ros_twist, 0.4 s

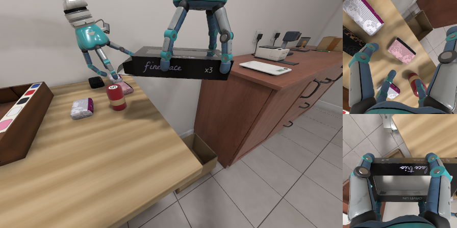R 422 -29 159, 3 2 -100, 71 70 3, 126, tips 0 -72 122, 72 0 122, 0 72 122, -73 0 122. L 563 233 87, 13 -17 -98, 58 -78 21, 106, tips 0 98 106, 63 0 123, 0 -21 123, -63 0 123. Base. Camera 164 3 215, 78 3 -62, 4 -100 0

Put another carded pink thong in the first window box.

right_twist: {linear: {x: 0.000, y: 0.001, z: -0.001}, angular: {x: 0.00, y: 0.00, z: 0.00}}
right_gripper: {position: 0.116}
right_thumb: {thumb_x: 0.000, thumb_y: 0.000, thumb_z: 0.000}
right_index: {index_x: 0.001, index_y: -0.003, index_z: 0.000}
right_middle: {middle_x: 0.000, middle_y: 0.000, middle_z: 0.000}
right_ring: {ring_x: 0.002, ring_y: 0.000, ring_z: 0.000}
left_twist: {linear: {x: 0.004, y: 0.000, z: -0.031}, angular: {x: 0.00, y: 0.00, z: 0.00}}
left_gripper: {position: 0.106}
left_thumb: {thumb_x: 0.000, thumb_y: 0.000, thumb_z: 0.000}
left_index: {index_x: 0.000, index_y: 0.000, index_z: 0.000}
left_middle: {middle_x: 0.000, middle_y: 0.000, middle_z: 0.000}
left_ring: {ring_x: 0.000, ring_y: 0.000, ring_z: 0.000}
cmd_vel: {linear: {x: 0.000, y: 0.000}, angular: {z: 0.003}}
